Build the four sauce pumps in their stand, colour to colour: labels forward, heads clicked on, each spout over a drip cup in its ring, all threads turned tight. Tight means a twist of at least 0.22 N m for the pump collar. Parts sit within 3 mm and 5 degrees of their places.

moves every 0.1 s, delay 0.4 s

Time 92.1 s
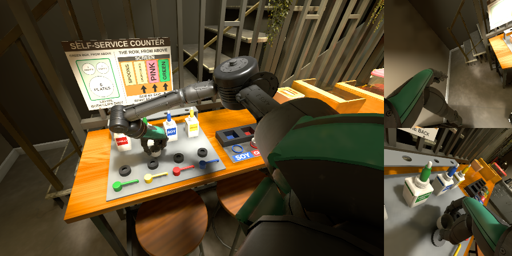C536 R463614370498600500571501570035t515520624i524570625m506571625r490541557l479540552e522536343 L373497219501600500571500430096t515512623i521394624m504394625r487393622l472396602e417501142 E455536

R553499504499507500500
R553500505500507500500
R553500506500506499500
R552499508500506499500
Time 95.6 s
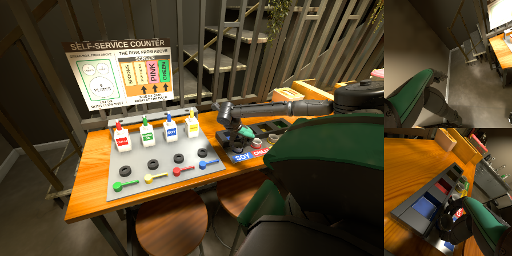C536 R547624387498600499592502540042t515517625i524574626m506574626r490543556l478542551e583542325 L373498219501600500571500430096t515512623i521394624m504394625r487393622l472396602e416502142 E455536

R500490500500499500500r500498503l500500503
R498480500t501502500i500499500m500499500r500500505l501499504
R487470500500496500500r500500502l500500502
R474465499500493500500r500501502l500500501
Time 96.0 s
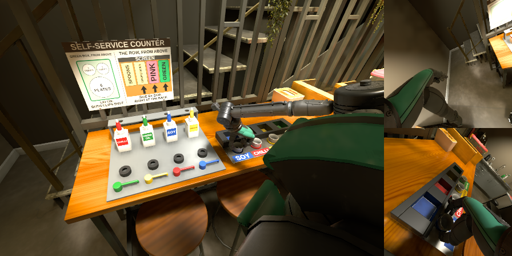C536 R547624387498600499592502540049t514514625i524579626m506579626r490541561l478540555e583542325 L373498219501600500571500430096t515512623i521394624m504394625r487393622l472396602e416502142 E455536

R461468498500492500500t500501500
R452475498500491500500
R446481499500491499500
R445485499500491500500
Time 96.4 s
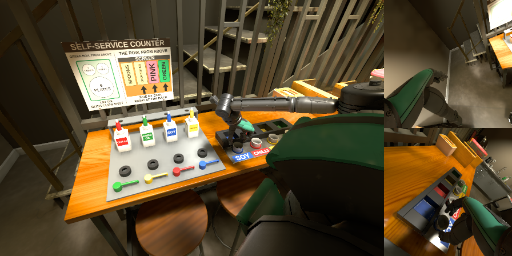C536 R543614387498600499590502544047t515516625i524578626m506578626r490540565l478540559e584541324 L373498219500600500571500430096t515512623i521394624m504394625r487393622l472396602e416502142 E455536

R445488498500491500500
R445490498500491500500e464492521
R444490499500491500500e460490519
R444490500500491501500
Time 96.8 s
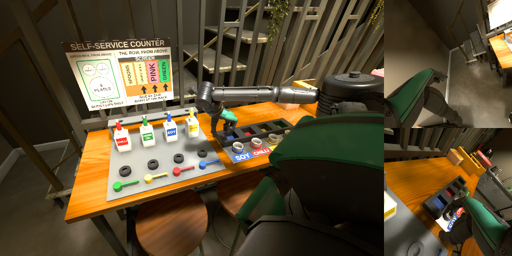C536 R519603386499600499582501557046t515516625i524578626m506578626r490540566l478540559e573539332 L373498219500600500571500430096t515512623i521394624m504394625r487393622l472396602e416502142 E455536

R444491501500491501500
R445491503500491500500
R445491505500491500500
R445491508500491501500e454495505
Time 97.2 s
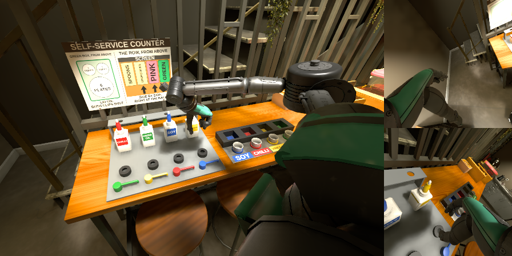C536 R495598385499600499574501567046t515516625i524578626m506578626r490540566l478540559e556536340 L373498219500600500571500430096t515512623i521394624m504394625r487393622l472396602e416502142 E455536

R446491513501491501500e453494501
R448491517501491500500e452496498
R451495519501491500500e452500494
R456501519500492501500
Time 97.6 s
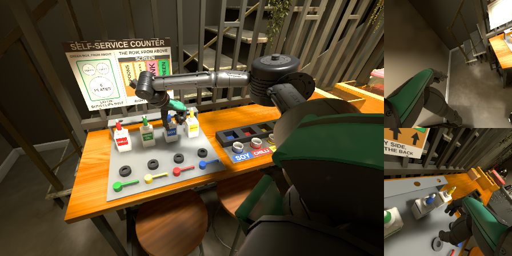C536 R474595387499600499566501575046t515516625i524578626m506578626r490540566l478540559e542535343 L373498219500600500571500430096t515512623i521394624m504394625r487393622l472396602e416502142 E455536

R470508514501495501500
R485513508501497501500
R495509504
R500503502
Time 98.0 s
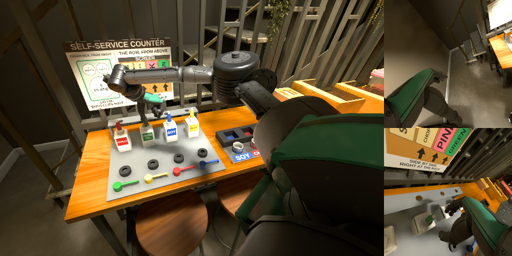C536 R452592393500600499555501583046t515516625i524578626m506578626r490540566l478540559e520533342 L373498219500600500571500430096t515512623i521394624m504394625r487393622l472396602e417502142 E455536

hold
hold
R501506500
R501512500
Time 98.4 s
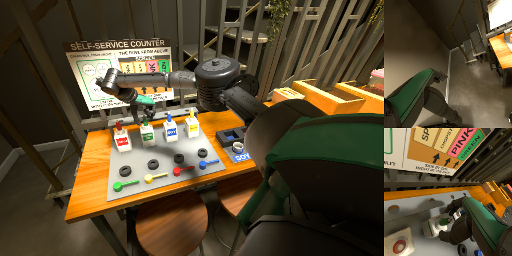C536 R446596396499600499552502585046t515516625i524578626m506578626r490540566l478540559e511536340 L373498219500600500571500430096t515512623i521394624m504394625r487393622l472396602e416502142 E455536

R501515500501500499500
R501514500t500503500i500496500m500497500
R500511500t500505500i500494500m500495500
R500509500t500505500i500494500m500495500
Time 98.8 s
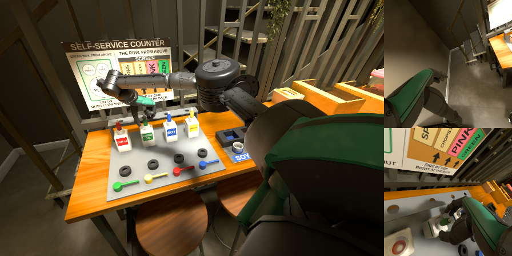C536 R446598397499600499552501585046t515516625i524578626m506578626r490540566l478540559e511537340 L373498219501600500571500430096t515512623i521394624m504394625r487393622l472396602e416502142 E455536

R500505500t500505500i500493500m500495500
Rt500505500i500493500m500495500
Rt500505500i500493500m500495500
Rt500505500i500493500m500494500
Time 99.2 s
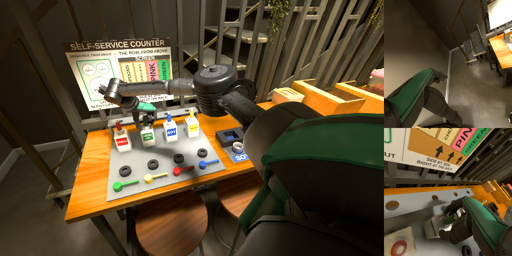C536 R446604397500600500552500585037t515520625i524572626m506573626r490540566l478540559e510540340 L373498219501600500571500430096t515512623i521394624m504394625r487393622l472396602e416502142 E455536

Rt500501500i500498500m500494500
Ri500499499m500494500
Rt500507498i499494498m500498499
Rt501516496i499490497m500496497r500500498l501500498
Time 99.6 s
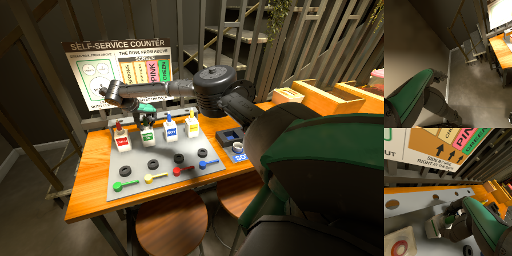C536 R446605397499600500552500585028t515524625i524566626m506568626r490540566l478540559e510540340 L373498219501600500571500430096t515512623i521394624m504394625r487393622l472396602e416502142 E455536

R500499500t501520495i498489497m500494497r500500497
R500495500t501518495l501501497
R500489500r500500497
R501479500r500500497l500500498
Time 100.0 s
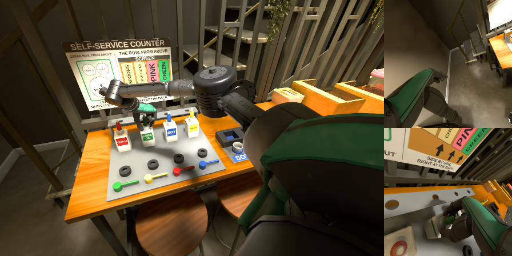C536 R446605397500600500552500585025t515525625i524564626m506565625r490540565l478540559e510540340 L373498219501600500571500430096t515512623i521394624m504394625r487393622l472396602e416502142 E455536

R502467499t502517496m500493497r500500497l500500498e507482501
R505456498t502519495i498488497m500492497r500500497l500500498
R508449498t503521494i498487496m500491496l500501498
R515449497t503523493i498486496m499490496r500501497l500501498
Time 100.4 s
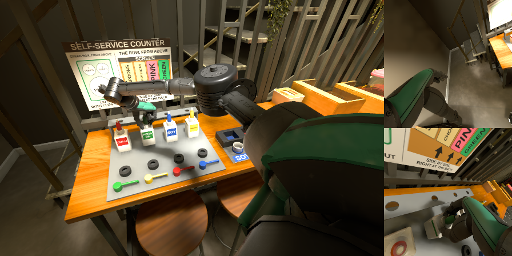C536 R446600397499600500552500585024t515526624i524565626m506565625r490540562l479540556e511538340 L373498219501600500571500430096t515512623i521394624m504394625r487393622l472396602e417502142 E455536

R522452495l500501498
R532460493l500501498e535482503
R541469492r499501499e544486502
R549484490e551494501
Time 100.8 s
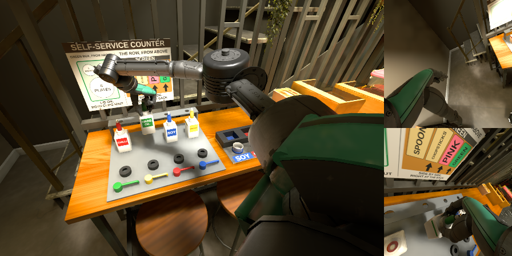C536 R449583396499600500552500585024t515526624i524564626m506565625r491540559l479541553e514531341 L373499219501600500571500430096t515512623i521394624m504394625r487393622l472396602e416503142 E455536

R552495489
R554504491499501500500r500502499
R554508495
R554510499
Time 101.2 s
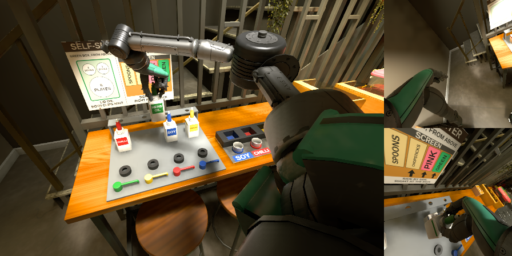C536 R464567393499600501552500586023t515526624i524564626m505564625r490541557l478542551e529524342 L373498219501600500571500430096t515512623i521394624m504394625r487393622l472396602e417502142 E455536

R553510501
R553509504
R553509507
R553509509
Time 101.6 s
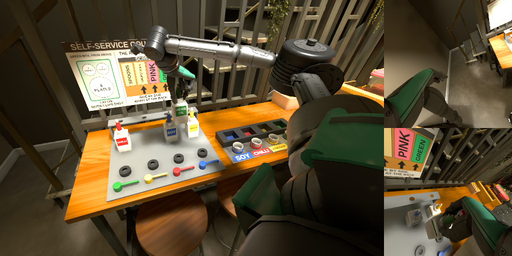C536 R486569390499600500552500585023t515526624i524564626m505564625r490543556l478542551e552527341 L373498219501600500571500430096t515512623i521394624m504394625r487393622l472396602e416502142 E455536

R553509511
R552508513
R552508514
R551509515
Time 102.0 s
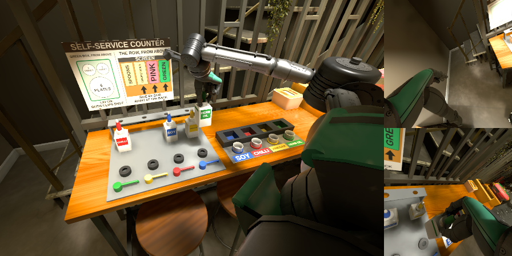C536 R509573392499600500552501585023t515526624i524564626m505564625r490543556l478542551e571533333 L373498219501600500571500430096t515512623i521394624m504394625r487393622l472396602e416502142 E455536

R551509516e517513480
R551508517501501499500
R550509517
R550509517
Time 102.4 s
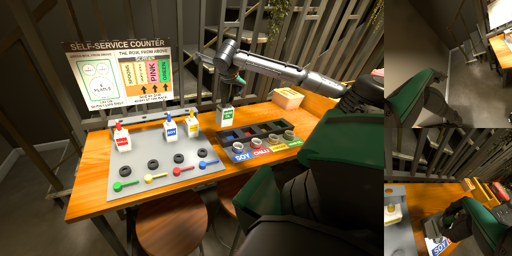C536 R532577398499600500552501585023t515526624i524564626m505564625r490543556l478542551e584539324 L373498219501600500571500430096t515512623i521394624m504394625r487393622l472396602e416502142 E455536

R550508518
R550508518
R550509518e503505495
R550509518e501505498
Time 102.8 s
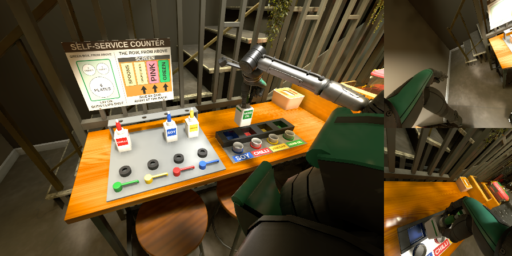C536 R554581406500600500553500585023t515526624i524564626m505564625r490543556l478542551e591544316 L373498219501600500571500430096t515512623i521394624m504394625r487393622l472396602e416502142 E455536

R550509518e499503501
R550510518
R549510518
R546510517
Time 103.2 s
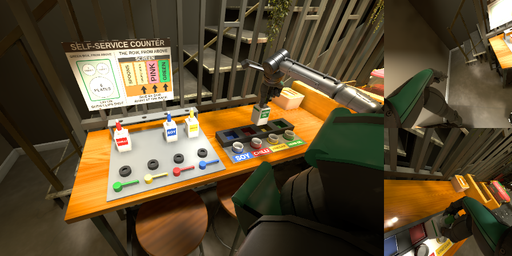C536 R575585414499600500553500585023t515526624i524564626m505564625r490543556l478542551e593545313 L373498219501600500571500430096t515512623i521394624m504394625r487393622l472396602e416502142 E455536

R541511515
R530510512
R519508508
R508504504
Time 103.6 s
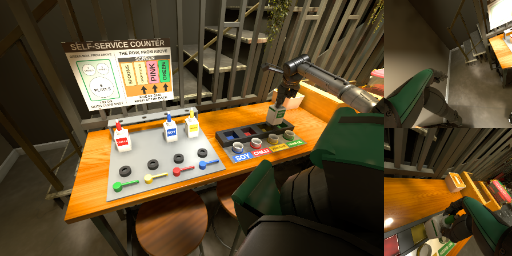C536 R597589422499600500553500585023t515526624i524564626m505564625r490543556l478542551e592545315 L373498219500600500571500430096t515512623i521394624m504394625r487393622l472396602e416502142 E455536

hold
hold
hold
hold
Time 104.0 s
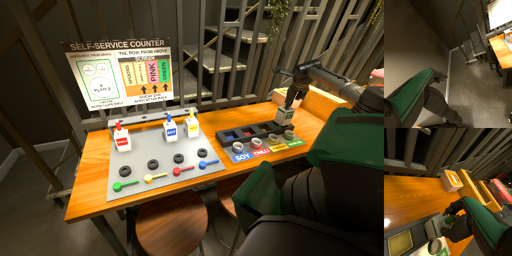C536 R609594426499600501553500585023t515526624i524564626m505564625r490543556l478542551e588543320 L373498219500600500571500430096t515512623i521394624m504394625r487393622l472396602e416502142 E455536

R500505500501499502500
R499512499503497503500
R500519499
R500523499501499501500t502518496i498489497m500493498
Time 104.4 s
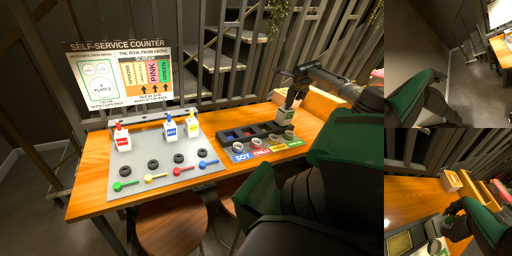C536 R609594426500600501553499585023t515526624i524564626m505564625r490543556l478542551e588543320 L373498219501600500571500430096t515512623i521394624m504394625r487393622l472396602e416502142 E455536

R500519500t501506499i499496499m500498499
R500512500t500499500i500501500m500501500
R500505500t500499500i500501500m500501500
R500501500t500499500i500502500m500502500
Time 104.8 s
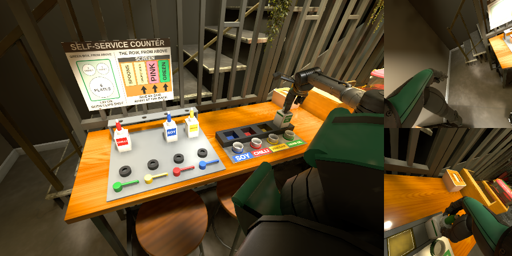C536 R609600426497600504551498586023t515526624i524564626m505564625r490543556l478542551e589544319 L373498219500600500571500430096t515512623i521394624m504394625r487393622l472396602e416502142 E455536

Rt500498500i500502500m500502500
Rt500495499i500507499m500506499r500499501l500499501
Rt500494499i500509499m500507500r500499502l500500503
Rt500497500i500506499m501506500r500498506l500499504
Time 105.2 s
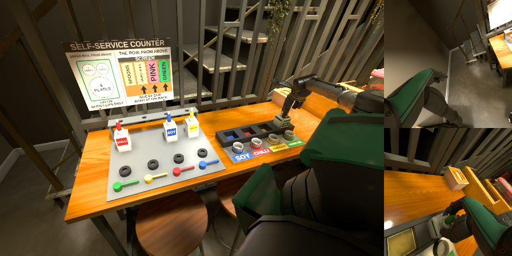C536 R609605426497600504551499586028t515523625i524566626m505566625r490543556l478542551e588544319 L373498219501600500571500430096t515512623i521394624m504394625r487393622l472396602e416502142 E455536

R499493500r500499504l501497504
R498484500500499500500t500499500i499501500m501502500r500499507l501498505
R487478502500496500500t500498500i499503500m500503500r500499505
R473477505500493500500r500499503l500500502
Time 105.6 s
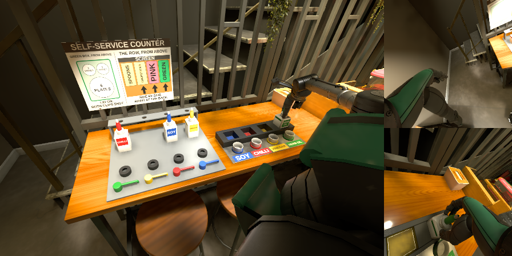C536 R609605426497600504551499586040t515518624i524574625m506573625r490542559l478542554e588544320 L373498219500600500571500430096t515512623i521394624m504394625r487393622l472396602e416502142 E455536

R460482508500491500500i500502500r500500502l500500502
R451490509499490500500r500500501
R446496507499490499500
R445499504499490499500
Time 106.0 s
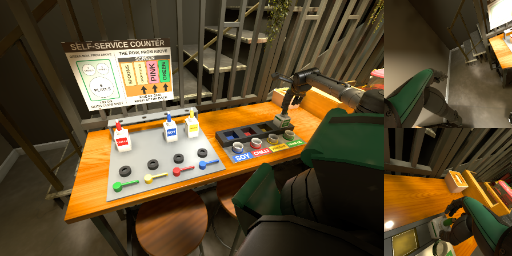C536 R605598427496600504547498588044t515517624i523576625m506576625r490540565l479539558e589544319 L373498219500600500571500430096t515512623i521394624m504394625r487393622l472396602e416502142 E455536

R446500500500489500500
R447499497500489500500
R447499495499490500500
R446499493499490500500
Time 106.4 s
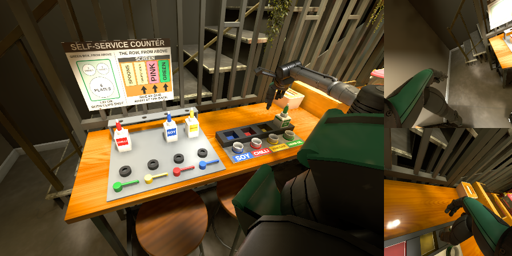C536 R584594430497600502534499594046t515516624i523577625m506577625r490540566l478539560e588542320 L373498219501600500571500430096t515512623i521394624m504394625r487393622l472396602e416502142 E455536

R446499492500490501500
R446499491500490500500
R447499489499489500500
R448500488499490500500
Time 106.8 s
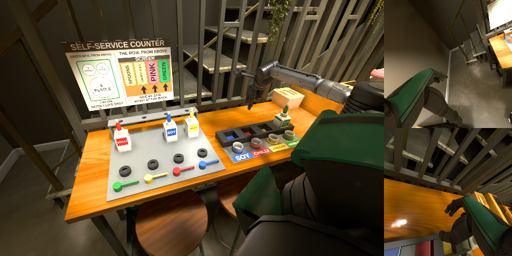C536 R561594428498600501519499598046t515516624i523577625m506577625r490540566l478539560e586541322 L373498219500600500571500430096t515512623i521394624m504394625r487393622l472396602e416502142 E455536

R448500488499490500500
R447499488500490500500
R447500488500489500500
R447501488499489500500e482492513 Le500500500
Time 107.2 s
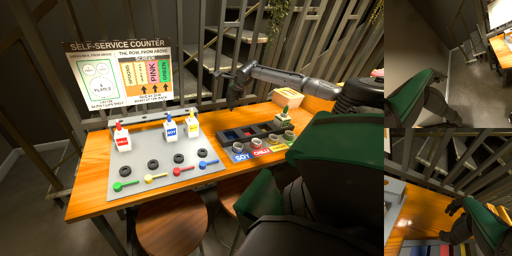C536 R538594424498600501504500600046t515516624i523577625m506577625r490540566l478539560e583540325 L373498219500600500571500430096t515512623i521394624m504394625r487393622l472396602e416502142 E455536

R450502488499490500500e480491513
R454501490500491500500e480492512
R465506491500494500500
R476506494500497500500
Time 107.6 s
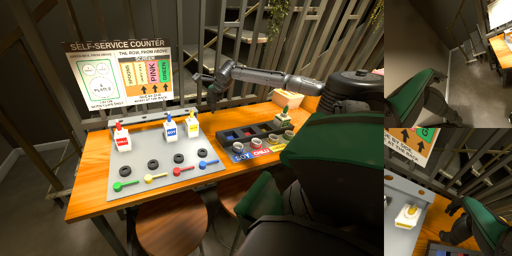C536 R515594418498600500488500599046t515516624i523577625m506577625r490540566l478539560e577538330 L373498219500600500571500430096t515512623i521394624m504394625r487393622l472396602e416502142 E455536

R488505497
hold
hold
hold
